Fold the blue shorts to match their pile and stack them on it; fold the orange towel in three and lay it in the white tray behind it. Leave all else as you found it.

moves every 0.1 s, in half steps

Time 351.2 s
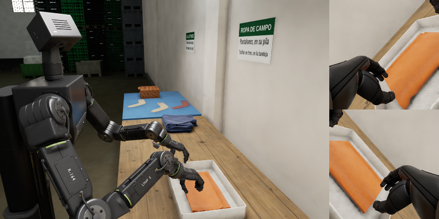C516 R528637448517598506591482536032t512517604i518562605m503562605r490562602l477564592e451612380 L519637504517598499402517503033t512483605i518439606m504438605r490438602l477436592e424613542

R483446477498490501500 L476446515500510500500
R481450476499486503500 L474450519500516500500
R479452473499482503500 L471450522501518502500
R477452469499482503500 L468452524501520502500
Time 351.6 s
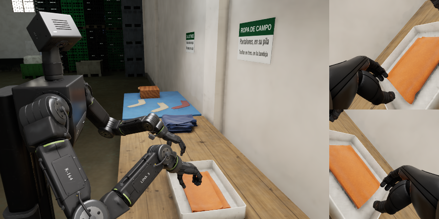C516 R524628444515599507588483544032t512517604i518562605m503562605r490562602l477564592e452609374 L515628507517599498402517512033t512483605i518439606m504438605r490438602l477436592e423610548

R475452466498480501500 L464454526501520502500
R473454462498480501500 L460456528501520502500
R469458460501480502500 L458458532499520503500
R468460456501482502500 L454460533499520503500
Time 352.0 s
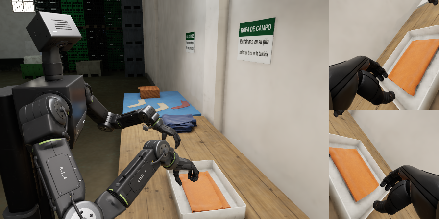C516 R520621437514599508583484554032t512517604i518562605m503562605r490562602l477564592e451604365 L508621512516599497404516523033t512483605i518439606m504438605r490438602l477436592e419605557

R467462454499482503500 L452462537499520503500
R466466453499482503500 L450466538501518502500
R465470451499482503500 L450470538501518502500
R466474448499482503500 L448474539501518502500
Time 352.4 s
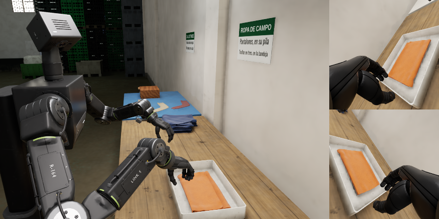C516 R514615429512599509577485562032t512517604i518562605m503562605r490562602l477564592e448597355 L500615518515599495407516534033t512483605i518439606m504438605r490438602l477436592e413598566

R466478448498484501500 L448476539499518503500
R465480451498484501500 L448480539499516503500
R466484453498486501500 L452484537499514503500
R467486454499486503500 L454486536501514502500
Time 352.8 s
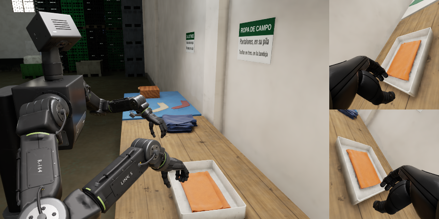C516 R509612421511599509571486569032t512517604i518562605m503562605r490562602l477564592e442588344 L492612525513599494411515543033t512483605i518439606m504438605r490438602l477436592e404588575

R468488456501488502500 L454488533500512500500
R475492466501490502500 L464492526500510500500
R484496479 L478496514
L490498507
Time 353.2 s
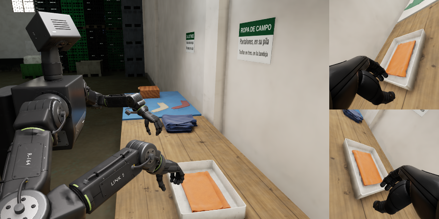C516 R505610415510599510567486573032t512517604i518562605m503562605r490562602l477564592e437578338 L486611529513599493413515547033t512483605i518439606m504438605r490438602l477436592e396579579

hold
hold
hold
L497498499
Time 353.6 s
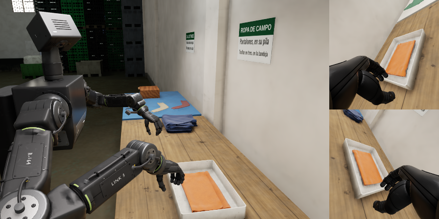C516 R505611415509599510567486573032t512517604i518562605m503562605r490562602l477564592e437578337 L486611529513599493413514547033t512483605i518439606m504438605r490438602l477436592e396578580

hold
hold
hold
hold
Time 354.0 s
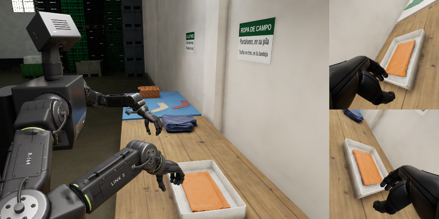C516 R505611415509599510567486573032t512517604i518562605m503562605r490562602l477564592e437578337 L486611529513599493413514547033t512483605i518439606m504438605r490438602l477436592e396578580

R497498499
hold
hold
hold
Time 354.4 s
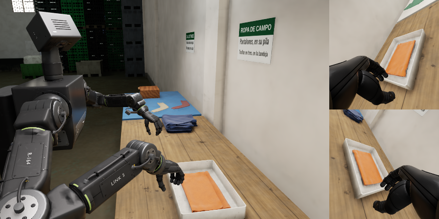C516 R505610415509599510567486573032t512517604i518562605m503562605r490562602l477564592e437578337 L486611529513599493413514547033t512483605i518439606m504438605r490438602l477436592e396578580

done
